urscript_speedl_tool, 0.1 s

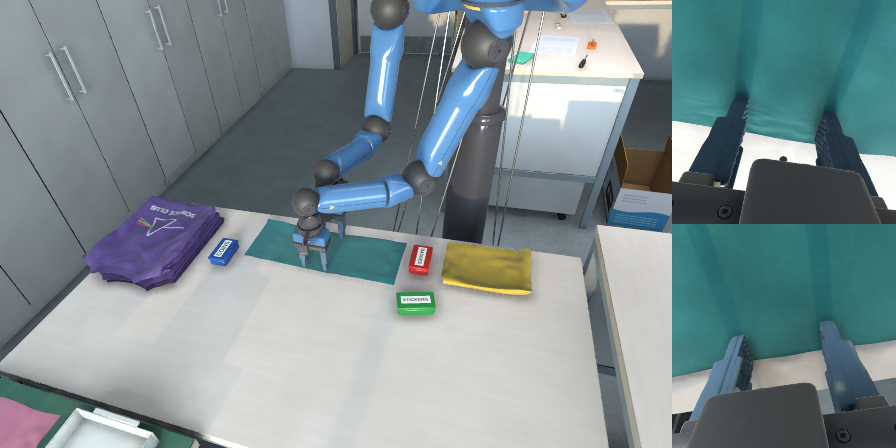R -85 899 1074, 0 100 0, -94 0 34, 55. L -134 898 936, 0 100 1, 94 0 -33, 54. Base. Camera 1713, -5 63 78, 100 8 0

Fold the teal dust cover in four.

speedl(in_tool([0.002, 0.000, 0.017, 0.00, 0.00, 0.00]), a=5) # right
rq_move(106) # right
speedl(in_tool([0.001, 0.000, 0.021, 0.00, 0.00, 0.00]), a=5) # left
rq_move(107) # left
set_base([0.000, 0.000, 0.00])
